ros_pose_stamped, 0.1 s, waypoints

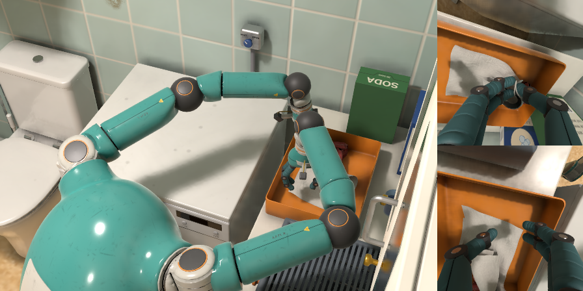R 539 -142 944, 0 0 -100, -64 77 0, 42, tips 0 -30 146, 12 29 146, -12 29 147. L 669 -48 957, 20 -10 -97, 77 63 9, 0, tips 0 17 143, 12 1 146, -12 1 144. Base. Camera -292 -765 2181, 45 53 -72, 74 -67 -3
right_pose: {position: {x: 0.5394, y: -0.1416, z: 0.9441}, orientation: {x: -0.342, y: 0.940, z: -0.001, w: 0.001}}
right_gripper: {position: 0.0418}
right_thumb: {thumb_x: 0.0000, thumb_y: -0.0303, thumb_z: 0.1455}
right_index: {index_x: 0.0115, index_y: 0.0286, index_z: 0.1464}
right_middle: {middle_x: -0.0115, middle_y: 0.0287, middle_z: 0.1468}
left_pose: {position: {x: 0.6689, y: -0.0476, z: 0.9574}, orientation: {x: 0.430, y: 0.896, z: -0.001, w: 0.112}}
left_gripper: {position: 0.0000}
left_thumb: {thumb_x: 0.0000, thumb_y: 0.0170, thumb_z: 0.1433}
left_index: {index_x: 0.0115, index_y: 0.0009, index_z: 0.1457}
left_middle: {middle_x: -0.0115, middle_y: 0.0005, middle_z: 0.1445}
base: {forward: 0.0000, left: 0.0000, turn_left: 0.000}

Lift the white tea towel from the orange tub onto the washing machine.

right_pose: {position: {x: 0.5417, y: -0.1391, z: 0.9422}, orientation: {x: -0.407, y: 0.913, z: -0.001, w: 0.001}}
right_gripper: {position: 0.0421}
right_thumb: {thumb_x: 0.0000, thumb_y: -0.0303, thumb_z: 0.1460}
right_index: {index_x: 0.0115, index_y: 0.0285, index_z: 0.1466}
right_middle: {middle_x: -0.0115, middle_y: 0.0294, middle_z: 0.1471}
left_pose: {position: {x: 0.6725, y: -0.0456, z: 0.9559}, orientation: {x: 0.424, y: 0.898, z: -0.002, w: 0.116}}
left_gripper: {position: 0.0003}
left_thumb: {thumb_x: 0.0000, thumb_y: -0.0083, thumb_z: 0.1302}
left_index: {index_x: 0.0115, index_y: 0.0222, index_z: 0.1322}
left_middle: {middle_x: -0.0115, middle_y: 0.0187, middle_z: 0.1326}
base: {forward: 0.0000, left: -0.0001, turn_left: 0.000}
